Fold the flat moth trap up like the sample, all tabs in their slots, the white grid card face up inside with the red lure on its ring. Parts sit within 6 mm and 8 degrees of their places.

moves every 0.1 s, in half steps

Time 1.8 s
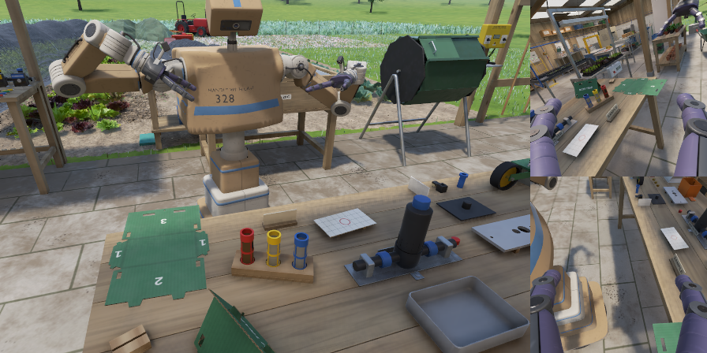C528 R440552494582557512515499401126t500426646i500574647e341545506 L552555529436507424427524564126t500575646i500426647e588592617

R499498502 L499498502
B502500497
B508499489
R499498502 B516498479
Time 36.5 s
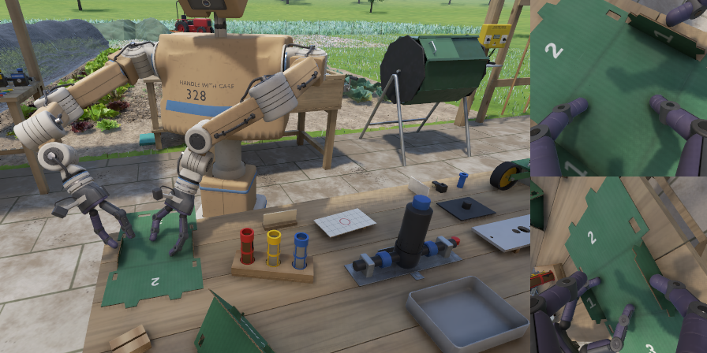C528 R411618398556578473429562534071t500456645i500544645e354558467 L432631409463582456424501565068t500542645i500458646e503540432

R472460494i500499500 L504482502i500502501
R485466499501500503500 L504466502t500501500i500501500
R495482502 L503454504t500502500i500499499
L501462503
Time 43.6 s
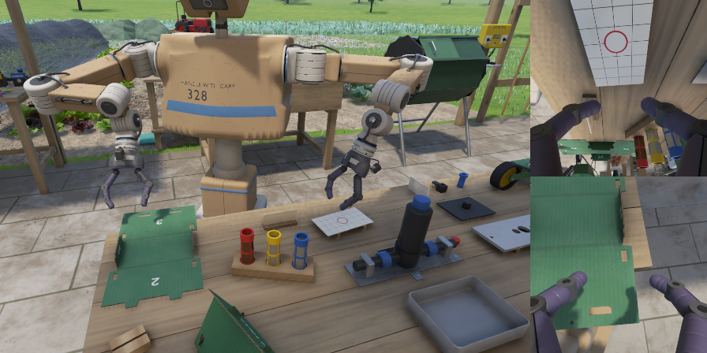C528 R402617434508582444401500486070t500456645i500543645e345550472 L545610432461591483539500408042t500532639i500473639e605535487

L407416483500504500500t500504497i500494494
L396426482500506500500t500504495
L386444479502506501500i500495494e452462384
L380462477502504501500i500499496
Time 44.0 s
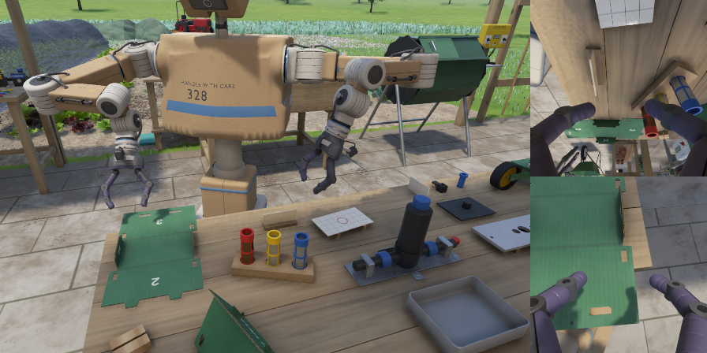C528 R402617434508582444401500486070t500456645i500543645e345550472 L524597427461591485536500407051t500535635i500468633e599530468

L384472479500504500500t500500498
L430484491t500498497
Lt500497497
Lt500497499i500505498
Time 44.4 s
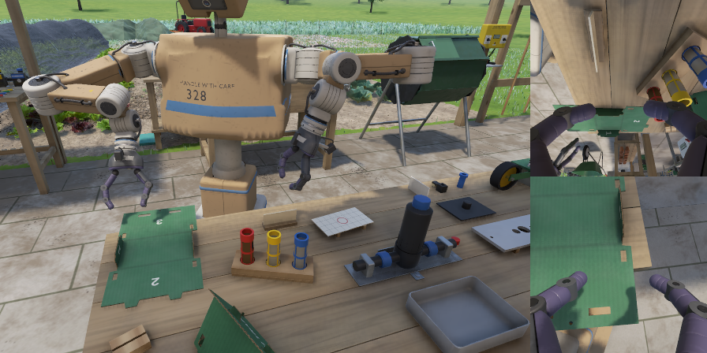C528 R402617434508582444401500486070t500456645i500543645e345550471 L512594425461591485535500406048t500533632i500469631e589525453

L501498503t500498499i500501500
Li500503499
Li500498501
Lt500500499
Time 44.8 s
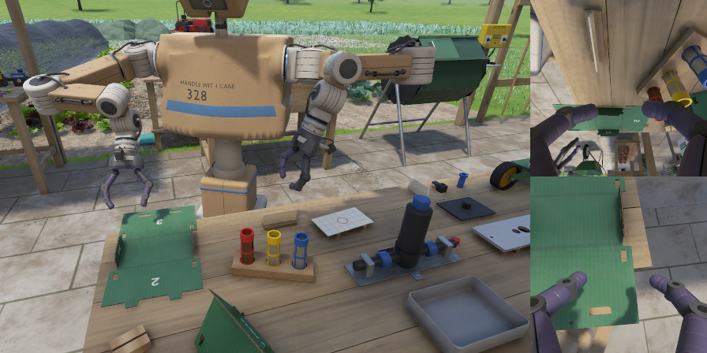C528 R402617434508582444401500486070t500456645i500543645e345550472 L512594425461591485535500406045t500532631i500471630e589525453

L503500504t500502501i500493506
L526514510500498500500t500506509i500488515
L555534516500496500500t500514515i500489513
L579548523500496500500i500490509
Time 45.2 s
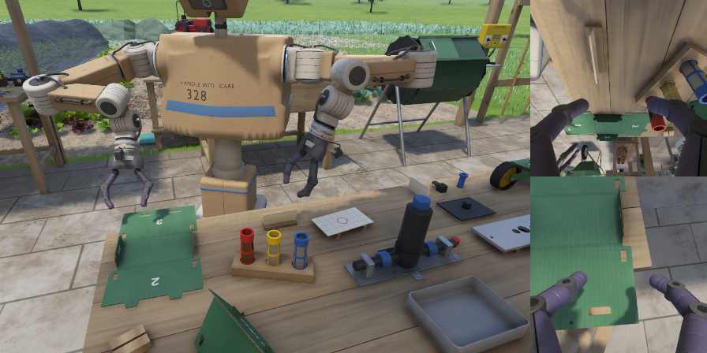C528 R402617434508582444401500486070t500456645i500543645e345550472 L519599427461591485536500407068t500542643i500458644e593527458

L591556525500494500500t500508506
L596558525500494500500i500497502
L597562526500494500500
L594560524498496499500
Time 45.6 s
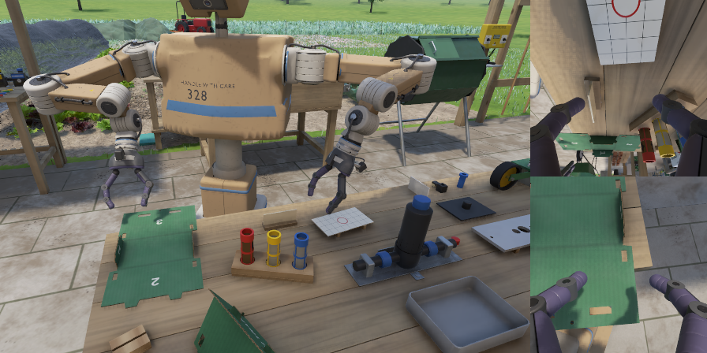C528 R402616435508582444401500486070t500456645i500543645e345550472 L539612432461590484540501408077t500547646i500453647e603534478

L591558525498496499500
L583552523498496499500
L569542520500496500500
L542524511
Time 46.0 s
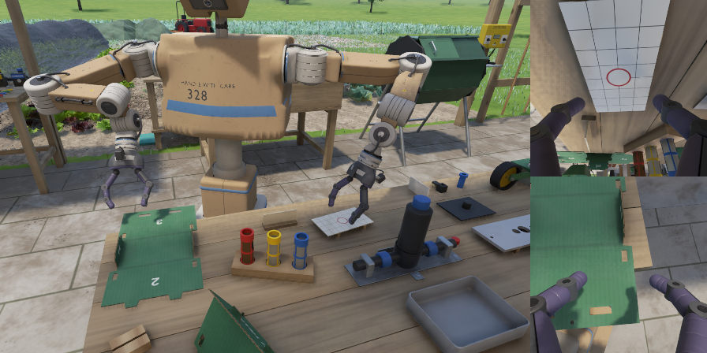C528 R402616435508582444401500486070t500456645i500543645e345550472 L555622436461590482542500409077t500547646i500454647e605535491

hold
L501498503499498497500
hold
hold
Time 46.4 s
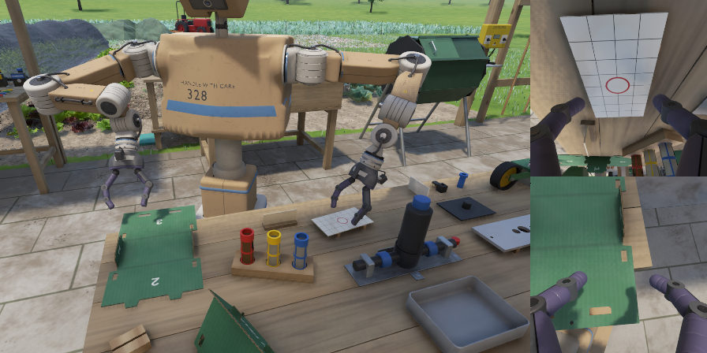C528 R402617434508582444401500486070t500456645i500543645e345550472 L555623436462591482543500410077t500547646i500454647e606535492

L498510499500502500500
L498524499
L500526500
L499520502t500495497i500506496
